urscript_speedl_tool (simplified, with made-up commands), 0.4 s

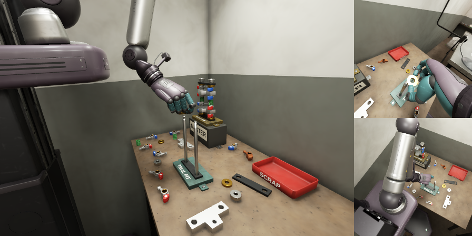R 12 153 521, 24 94 23, 72 -1 -70, 17, tips 17 23 107, 18 67 108, 6 45 65, -10 43 57, -22 41 52. Base. Camera 372, -2 30 95, 100 6 0

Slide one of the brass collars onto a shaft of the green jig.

speedl(in_tool([0.009, -0.013, 0.041, 0.01, -0.05, 0.00]), a=5)
rq_move(219)
set_thumb([0.000, 0.000, 0.000])
set_index([0.000, 0.000, 0.000])
set_middle([0.000, 0.000, 0.000])
set_ring([0.000, 0.000, 0.000])
set_little([0.000, 0.000, 0.000])
set_base([0.000, 0.000, 0.000])
